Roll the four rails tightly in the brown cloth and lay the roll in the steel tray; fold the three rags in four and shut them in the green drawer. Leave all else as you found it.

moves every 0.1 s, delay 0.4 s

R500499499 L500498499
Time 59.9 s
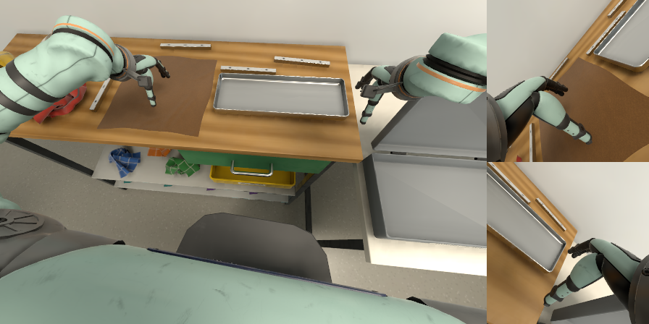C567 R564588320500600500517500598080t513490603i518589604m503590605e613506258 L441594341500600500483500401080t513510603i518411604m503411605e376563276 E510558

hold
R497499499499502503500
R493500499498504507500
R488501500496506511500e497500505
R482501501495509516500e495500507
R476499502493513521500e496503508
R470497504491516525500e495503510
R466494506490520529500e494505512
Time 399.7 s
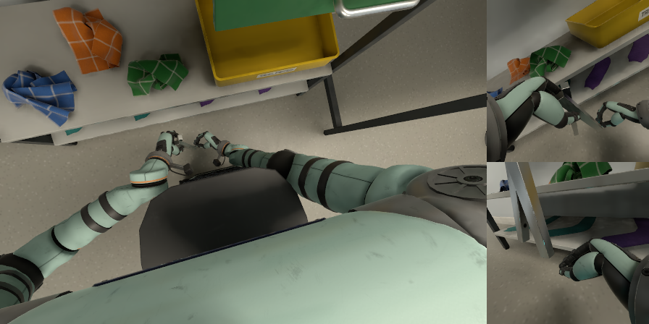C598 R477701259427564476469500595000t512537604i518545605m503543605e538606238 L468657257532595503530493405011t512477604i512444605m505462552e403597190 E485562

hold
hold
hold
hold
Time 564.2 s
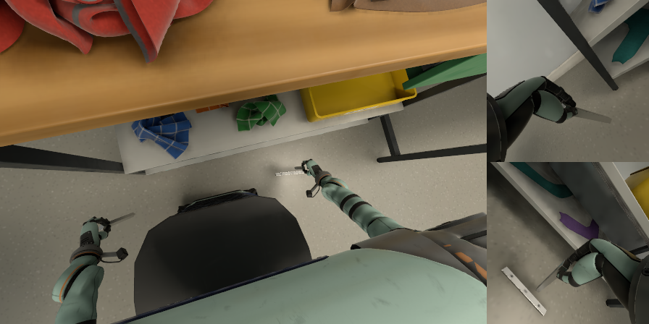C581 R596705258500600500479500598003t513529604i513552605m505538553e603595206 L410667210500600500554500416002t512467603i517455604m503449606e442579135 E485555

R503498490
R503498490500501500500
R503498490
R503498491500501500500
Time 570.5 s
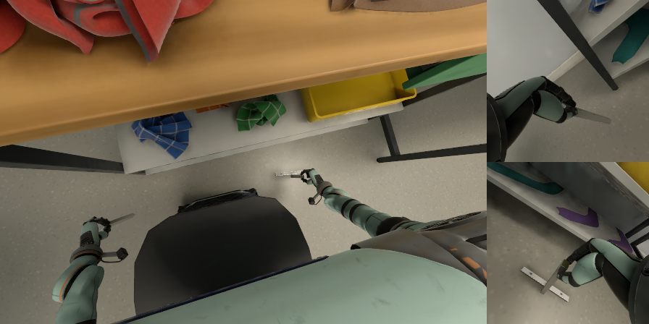C581 R597710249479598498494500600003t513529604i514551605m505538553e602597213 L410667210500600500554500416002t512467603i517455604m503449606e442579135 E485555

R503501500
R503501500
R503501500
hold
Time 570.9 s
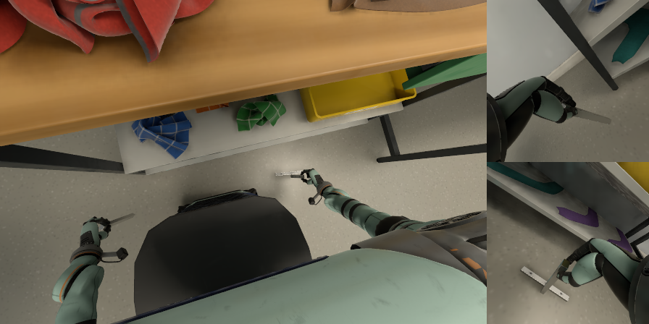C581 R597710249479598499494500600003t513529604i514551605m505538553e601597213 L410667210500600500554500416002t512467603i517455604m503449606e442579135 E485555

R502501499
R503501499
R503501500
R502501500t502513496
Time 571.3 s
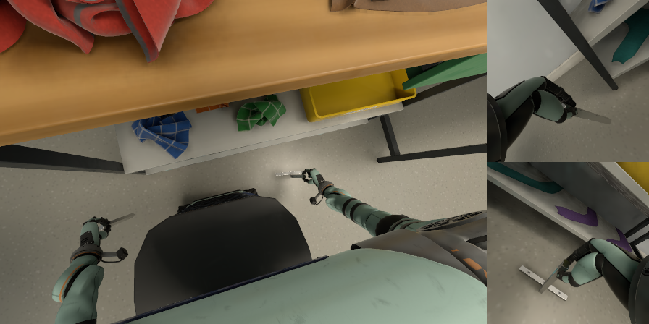C581 R598710249479598499494500600003t513529604i514551605m505538553e602597214 L410667210500600500554500416002t512467603i517455604m503449606e442579135 E485555

hold
hold
hold
R499499499
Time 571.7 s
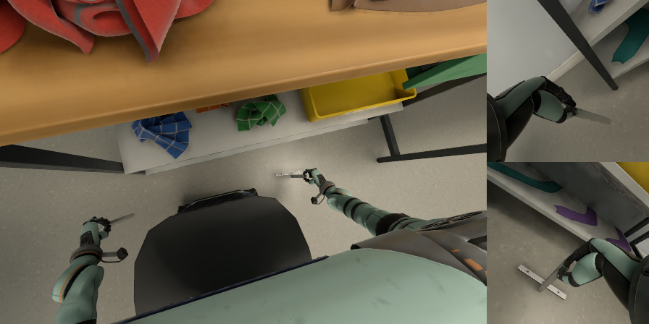C581 R600710249479598499494500600003t513529604i514551605m505538553e602597215 L410667210500600500554500416002t512467603i517455604m503449606e442579135 E485555

R499497499
R500496500
R500496500
R499496500
R498497500501501500500
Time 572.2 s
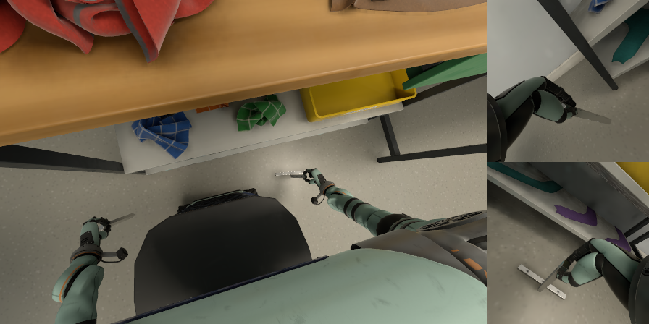C581 R600710249479598498494500600003t513528604i514550605m505538553e602597214 L410667210500600500554500416002t512467603i517455604m503449606e442579135 E485555

R498498499501502500500
R498498499500502500500
R497498499
R497498499500501500500
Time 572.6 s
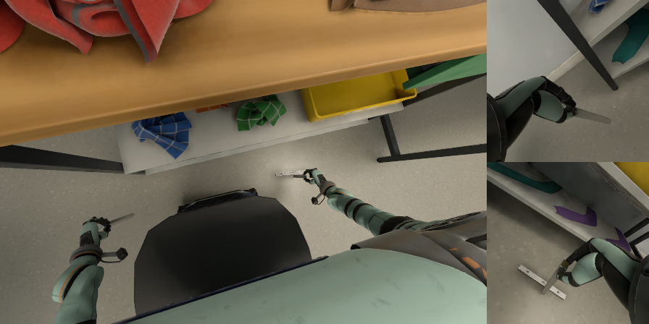C581 R599709249479598498494500600003t513528604i514550605m505538553e603596213 L410667210500600500554500416002t512467603i517455604m503449606e442579135 E485555

R498498499500502500500
R498498499500502500500
R497498499
R497498499500501500500
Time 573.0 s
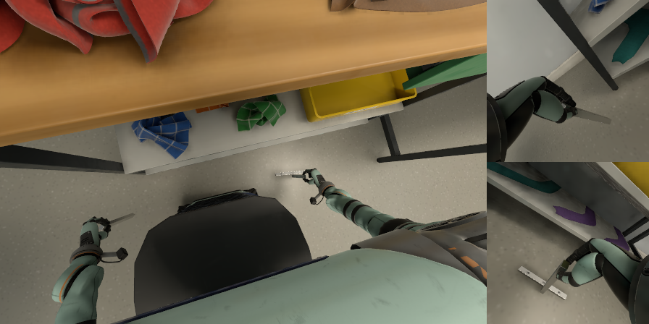C581 R598709249479598499497500600003t513528604i514550605m505538553e602596211 L410667210500600500554500416002t512467603i517455604m503449606e442579135 E485555

R498498500500502500500
R498498500
R499498499501501500500t503514495i502486494
hold
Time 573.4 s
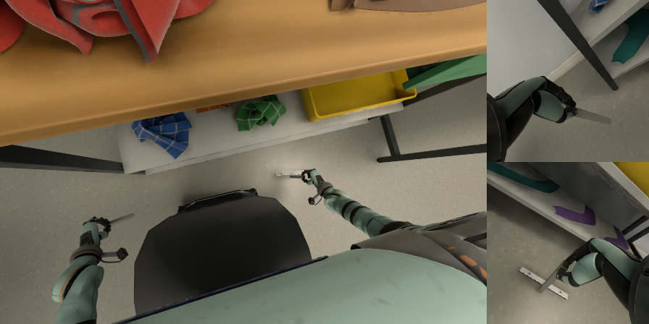C581 R597709248479598499499500600003t513528604i514550605m505538553e602596210 L410667210500600500554500416002t512467603i517455604m503449606e442579135 E485555

R500498499500500500500
hold
hold
hold
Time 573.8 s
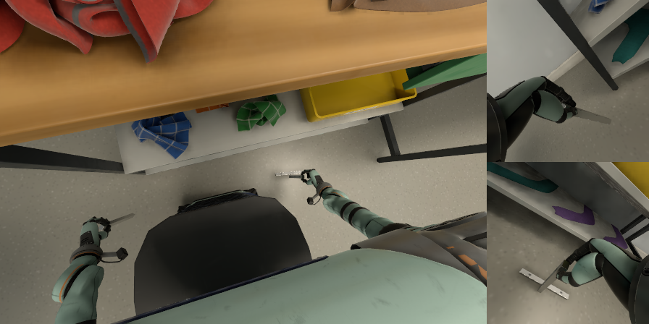C581 R596709248479598500501500600003t514528604i514550605m505538553e601596209 L410667210500600500554500416002t512467603i517455604m503449606e442579135 E485555

hold
hold
hold
hold
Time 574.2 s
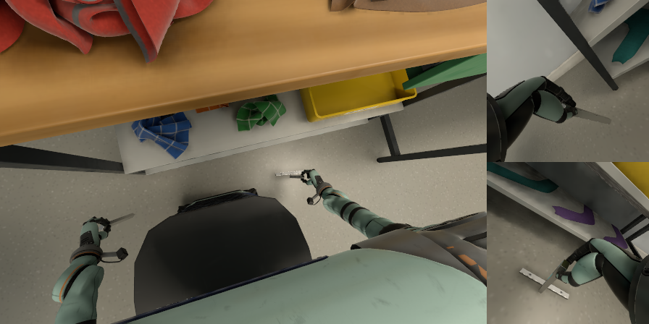C581 R596709248479598500501500600003t514528604i514550605m505538553e601596209 L410667210500600500554500416002t512467603i517455604m503449606e442579135 E485555

R501498500500499500500
R502498500500498500500
hold
R501498501500499500500
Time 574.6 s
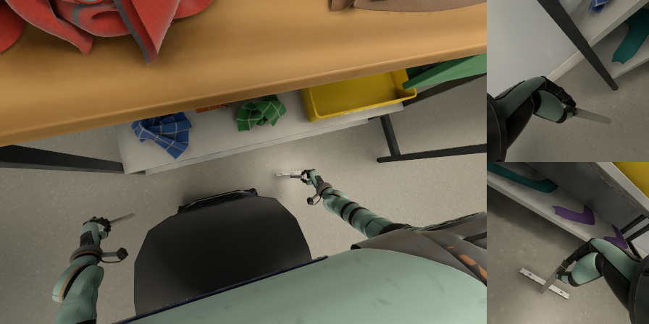C581 R596709248479598500501500600003t514528604i514550605m505538553e601596209 L410667210500600500554500416002t512467603i517455604m503449606e442579135 E485555

R502499501500499500500
R502499500500498500500
Rt500514495
R502498500500499500500
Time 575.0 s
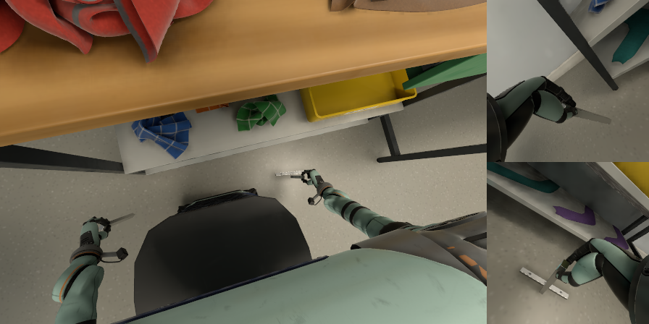C581 R597709248479598499499500600003t514528604i514550605m505538553e602596210 L410667210500600500554500416002t512467603i517455604m503449606e442579135 E485555

R502498500501499500500
hold
hold
hold
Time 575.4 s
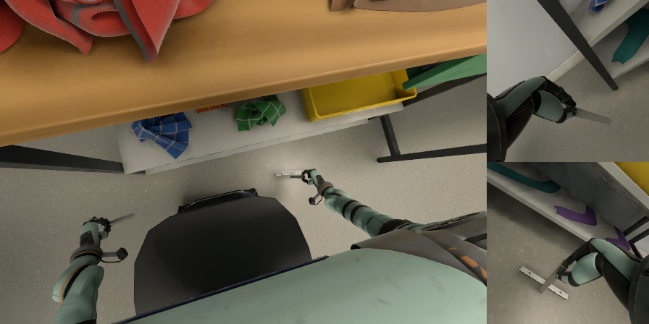C581 R597709248479598499497501600003t514528604i514550605m505538553e602596211 L410667210500600500554500416002t512467603i517455604m503449606e442579135 E485555

hold
hold
R500499500
R500500500
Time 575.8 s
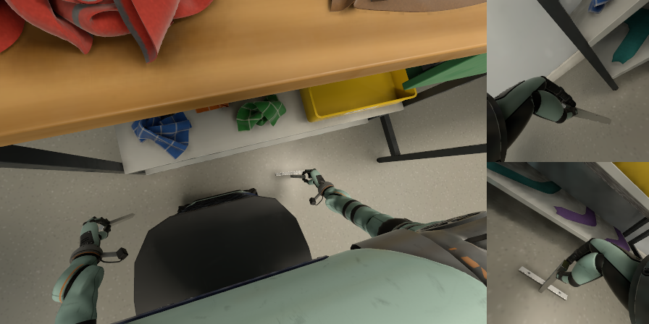C581 R598709249479598499496500600003t513528604i514550605m505538553e602597212 L410667210500600500554500416002t512467603i517455604m503449606e442579135 E485555

R500500500
R500500500
hold
R501500500
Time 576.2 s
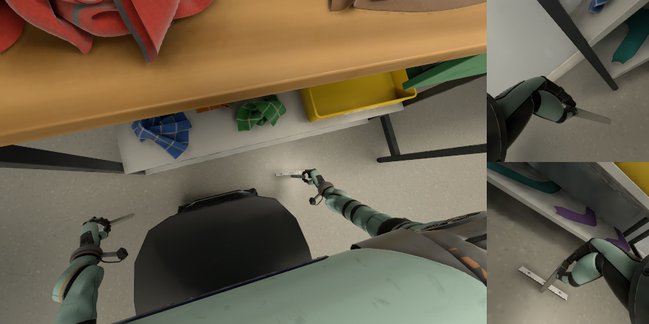C581 R598710249479598499496500600003t513528604i514550605m505538553e602597212 L410667210500600500554500416002t512467603i517455604m503449606e442579135 E485555

hold
R502500500
R502500500
R502500501
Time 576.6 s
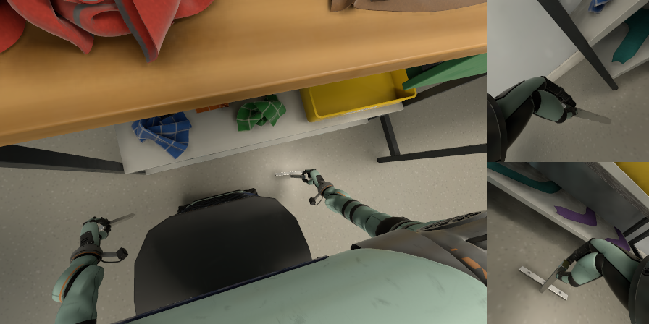C581 R598710249479598499496500600003t513528604i514550605m505538553e601597212 L410667210500600500554500416002t512467603i517455604m503449606e442579135 E485555

R502500501
hold
R501500500
hold
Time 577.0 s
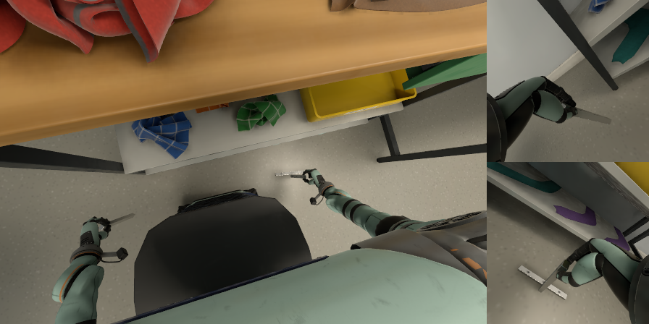C581 R599710249479598499496500600003t513528604i514550605m505538553e601597213 L410667210500600500554500416002t512467603i517455604m503449606e442579135 E485555

hold
hold
R500499499
R500497499
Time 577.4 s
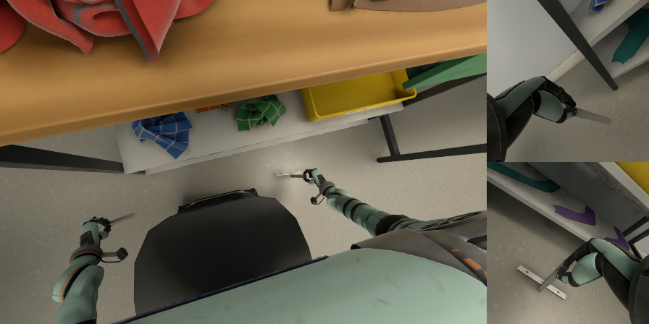C581 R600710249479598499496500600003t513528604i514550605m505538553e601597214 L410667210500600500554500416002t512467603i517455604m503449606e442579135 E485555

hold
R500496500500500500500
R499496500
R498497500
R498498500
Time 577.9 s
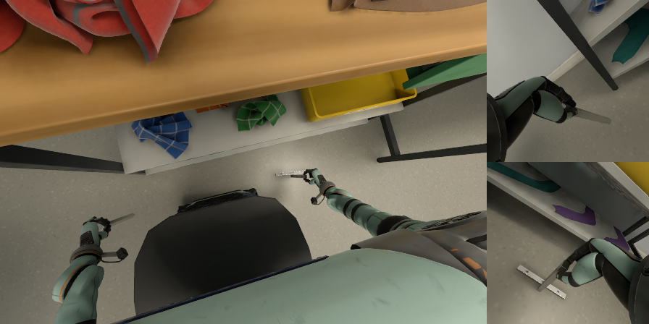C581 R599710249479598499496500600003t513528604i514550605m505538553e602597213 L410667210500600500554500416002t512467603i517455604m503449606e442579135 E485555

R498498499
R498498499
R498498499
R498498499
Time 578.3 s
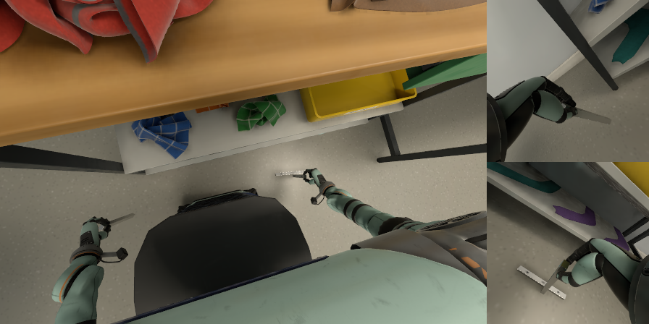C581 R599709249479598499496500600003t513528604i514550605m505538553e602596212 L410667210500600500554500416002t512467603i517455604m503449606e442579135 E485555

R498498499
R498498499
R498498499
R498498500
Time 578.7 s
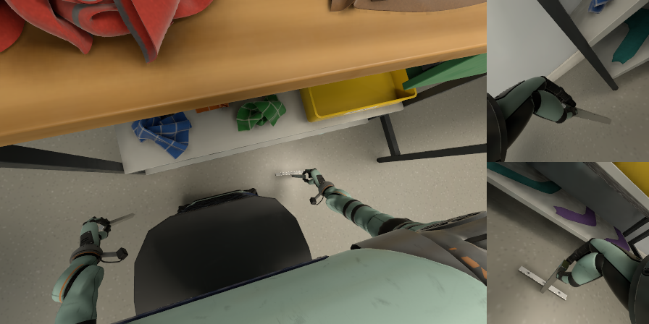C581 R598709249479598499496500600003t513528604i514550605m505538553e602596212 L410667210500600500554500416002t512467603i517455604m503449606e442579135 E485555

R498498500
hold
hold
R500498500
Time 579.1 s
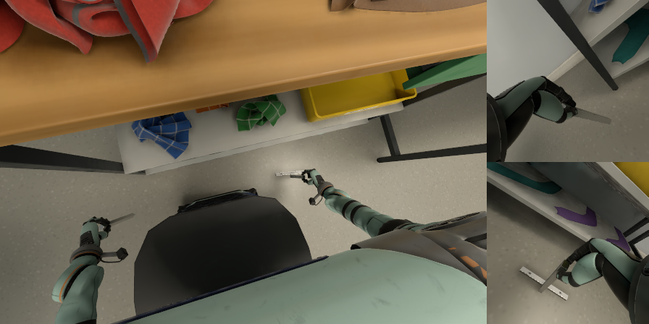C581 R597709248479598499496500600003t513528604i514550605m505538553e602596211 L410667210500600500554500416002t512467603i517455604m503449606e442579135 E485555

hold
hold
hold
R500499500
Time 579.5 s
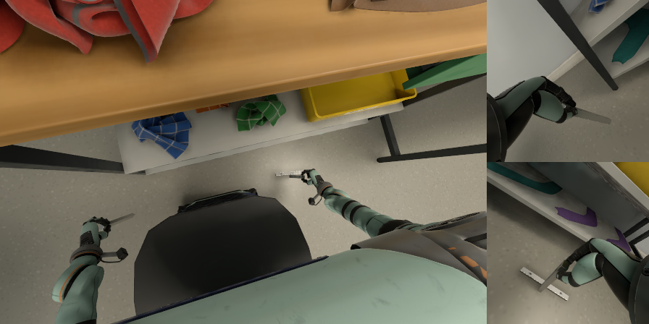C581 R597709249479598499496500600003t513528604i514550605m505538553e602596211 L410667210500600500554500416002t512467603i517455604m503449606e442579135 E485555

hold
R500499500
R500500499
R500500499
